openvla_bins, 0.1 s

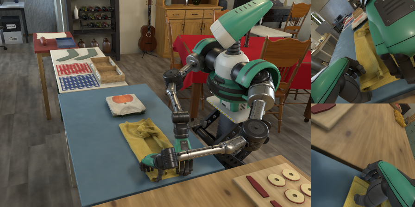R 124 275 1170, -8 81 58, 20 59 -79, 47, tips 15 16 124, 21 78 125, 4 78 126, -13 78 122, -27 81 109. L -5 294 1121, -10 83 55, 46 53 -71, 47, tips 15 -15 124, 21 -78 125, 4 -78 125, -13 -79 122, -27 -81 110. Base. Camera 1596, 4 -89 -46

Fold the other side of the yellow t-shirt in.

128 128 128 128 128 128 125 128 128 128 128 128 128 128 128 128 128 128 128 128 128 128 128 128 128 128 128 128 127 128 128 128 128 128 128 128 128 128 128 128 128 128 128 128 128 128 128
